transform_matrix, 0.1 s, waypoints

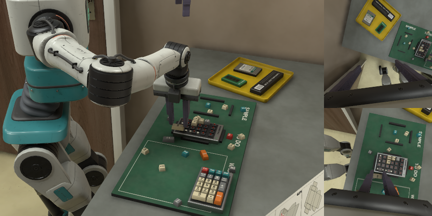R 397 -220 877, 10 23 -97, 91 -41 0, 33. L 480 180 1101, 0 0 -100, 0 -100 0, 128. Base. Camera 182 -1251 1580, 13 84 -53, 99 -15 1
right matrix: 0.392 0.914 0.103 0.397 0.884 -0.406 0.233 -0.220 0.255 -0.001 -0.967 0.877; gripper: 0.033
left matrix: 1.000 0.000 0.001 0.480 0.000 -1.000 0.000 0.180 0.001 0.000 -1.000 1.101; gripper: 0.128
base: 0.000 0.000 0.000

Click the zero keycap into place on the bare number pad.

right matrix: 0.709 0.680 0.186 0.407 0.657 -0.733 0.174 -0.204 0.255 -0.001 -0.967 0.877; gripper: 0.025
left matrix: 1.000 0.000 0.001 0.480 0.000 -1.000 0.000 0.181 0.001 0.000 -1.000 1.099
base: -0.001 0.000 0.000
